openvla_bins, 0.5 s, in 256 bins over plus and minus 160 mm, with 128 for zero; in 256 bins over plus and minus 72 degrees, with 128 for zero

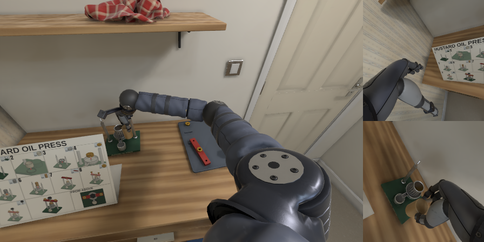R -266 28 716, 0 76 65, -67 -48 56, 22, tips 15 21 124, 16 71 126, 7 45 63, -10 43 56, -22 42 51. L -543 132 214, 0 75 66, 73 45 -51, 96, tips 15 12 123, 21 -106 124, 4 -106 125, -13 -107 122, -28 -104 102. Base. Head -47 41. Camera 669, 0 -75 -66

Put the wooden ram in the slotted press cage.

76 90 157 128 128 128 18 128 128 128 128 128 128 128 128 128 128 128 128 128 128 128 128 128 128 128 128 128 255 128 128 128 128 128 128 128 128 128 128 128 128 128 128 128 128 128 128 128 128
